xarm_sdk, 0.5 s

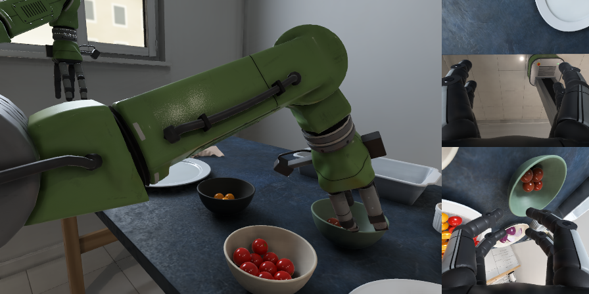R 719 -303 1001, 58 -15 -80, 73 52 43, 32, tips 18 -25 147, 18 24 147, -18 24 147, -18 -24 147. L 503 447 1134, -2 -2 -100, -3 -100 2, 126, tips 18 74 147, 18 -74 147, -18 -74 147, -18 74 147. Camera 299 -437 1189, 65 72 -24, 75 -67 3
right.set_servo_cartesian([719.5, -302.7, 1000.6, 151.7, 24.6, 112.8])
right.set_gripper_position(218)
right.move_thumb(18.4, -24.5, 146.7)
right.move_index(18.4, 23.9, 146.8)
right.move_middle(-18.4, 23.9, 146.8)
right.move_ring(-18.4, -23.8, 146.7)
left.set_servo_cartesian([502.6, 447.1, 1133.8, 178.9, 1.1, -1.6])
left.set_gripper_position(850)
left.move_thumb(18.4, 74.0, 146.6)
left.move_index(18.4, -74.1, 146.5)
left.move_middle(-18.4, -74.1, 146.5)
left.move_ring(-18.4, 74.1, 146.5)

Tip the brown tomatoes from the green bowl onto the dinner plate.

right.set_servo_cartesian([729.0, -298.1, 960.5, 151.6, 24.6, 112.8])
right.set_gripper_position(80)
right.move_thumb(18.4, -13.8, 144.2)
right.move_index(18.4, 9.7, 142.8)
right.move_middle(-18.4, 9.6, 142.8)
right.move_ring(-18.4, -9.6, 142.8)
left.set_servo_cartesian([502.7, 447.1, 1133.8, 178.9, 1.1, -1.6])
